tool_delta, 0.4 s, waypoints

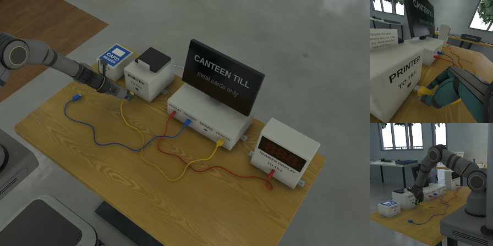R -179 1116 978, 33 83 45, 80 0 -59, 7, tips 14 23 104, 13 49 106, 5 37 53. Base. Camera 1913, 3 80 60, 100 -4 0

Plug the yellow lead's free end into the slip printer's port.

R504501503498499498493t500508498i501492498 B500500501
